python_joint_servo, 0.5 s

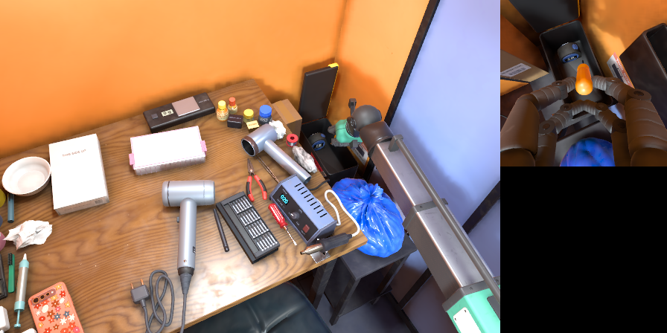R joints 9 166 166 -8 -62 106, 960 -180 207, 45 -19 -87, -40 -92 0, 15, tips 18 -15 145, 18 17 146, -18 5 145, -18 -5 145. Torso joints 493. Camera 294 474 1236, 54 -27 -80, -43 -90 1
arm.servo_j([0.165, 0.166, 0.166, -0.133, -1.081, 1.851])
arm.gripper.move(0.015)
arm.move_thumb(0.018, -0.015, 0.145)
arm.move_index(0.018, 0.017, 0.146)
arm.move_middle(-0.018, 0.005, 0.145)
arm.move_ring(-0.018, -0.005, 0.145)
torso.move(0.493)

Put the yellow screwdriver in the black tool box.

arm.servo_j([0.163, 0.164, 0.164, -0.140, -1.061, 1.855])
arm.gripper.move(0.001)
arm.move_thumb(0.018, 0.010, 0.133)
arm.move_index(0.025, -0.020, 0.125)
arm.move_middle(-0.018, -0.029, 0.122)
arm.move_ring(-0.018, 0.028, 0.122)
torso.move(0.435)
